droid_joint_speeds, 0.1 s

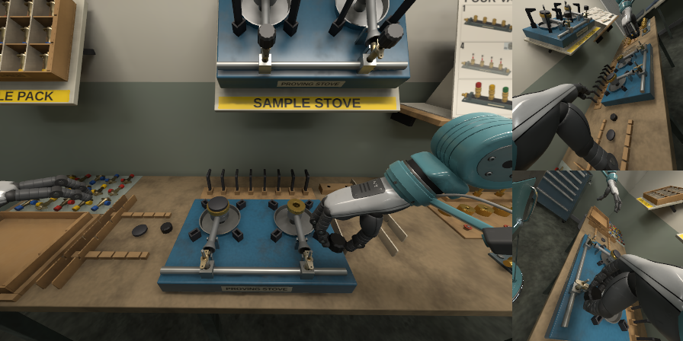R joints 112 63 -77 131 106 -65 0, 404 -146 163, 0 0 -100, 34 94 0, 25, tips 16 24 125, 22 63 126, 4 64 125. L joints 123 105 -88 118 124 -66 -35, 411 384 186, 18 -19 -96, -65 72 -26, 96, tips 16 36 106, 21 -130 107, 4 -130 108. Torso joints 186. Base. Head 0 33. Camera 212 0 439, 84 0 -54, 0 -100 0

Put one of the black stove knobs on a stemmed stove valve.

[0.15, -0.39, -0.13, -0.12, 0.01, 0.06, 0.06, 0.90, 0.000, 0.000, 0.000, 0.000, 0.000, 0.000, 0.000, 0.000, 0.000, 0.01, 0.00, 0.02, 0.00, 0.00, -0.01, 0.02, 0.00, 0.000, 0.000, 0.000, 0.000, 0.000, 0.000, 0.000, 0.000, 0.000, -0.005, 0.000, 0.000, 0.00, 0.00, 0.00]
